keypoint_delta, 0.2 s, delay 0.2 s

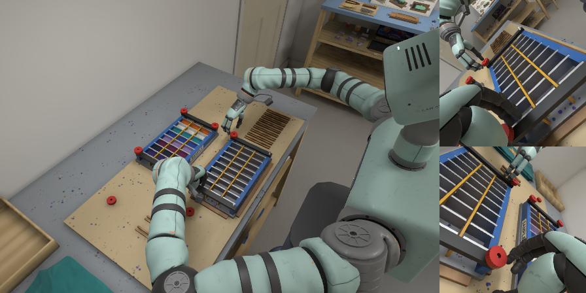R 86 708 749, 0 100 0, -79 0 -61, 33, tips 13 17 104, 20 65 106, 5 61 105. L -33 708 478, -1 100 0, -46 0 -89, 32, tips 13 -17 104, 20 -61 105, 6 -63 105. Base. Camera 784, 4 73 68, 100 -5 0

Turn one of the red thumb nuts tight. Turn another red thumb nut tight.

R491501469496499497503500503t500501500i499496499m500502500 L494500534502500504498500496t500500500i500500500m500501499
